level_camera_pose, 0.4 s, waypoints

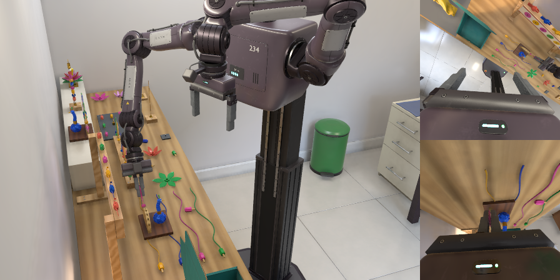R -258 1008 1345, 18 81 -56, 95 0 30, 4. L 8 524 1020, 0 100 0, -73 0 68, 110. Base. Camera 1083, 0 50 87, 100 0 0
R435752586518581444595500530004 L502631505500600500427500568110 B500500500

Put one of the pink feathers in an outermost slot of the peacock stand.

R435752586518581444595500530028
